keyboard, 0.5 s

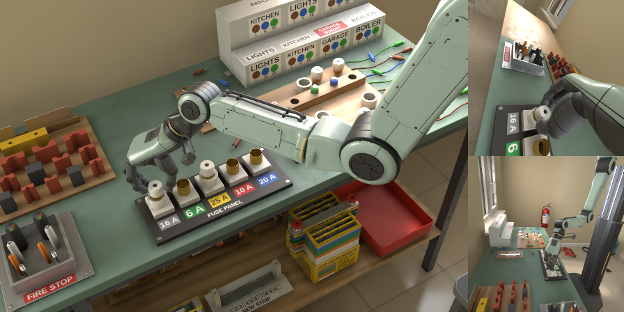R -230 889 791, 0 100 0, -99 0 14, 35, tips 19 29 149, 30 83 150, 8 83 150, -13 49 79. Base. Camera 975, -4 71 70, 100 6 0

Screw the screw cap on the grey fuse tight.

> q33 x1
